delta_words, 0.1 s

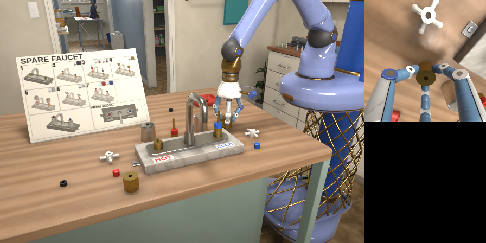R 165 417 941, 0 100 0, -93 0 -36, 32, tips 0 -23 146, 21 13 146, -21 12 146. Base. Camera 1290, 0 41 91, 100 1 0

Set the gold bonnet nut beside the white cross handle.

R down 2 tipaway 0 close 15t500512495i486492493m516490492 B500500500
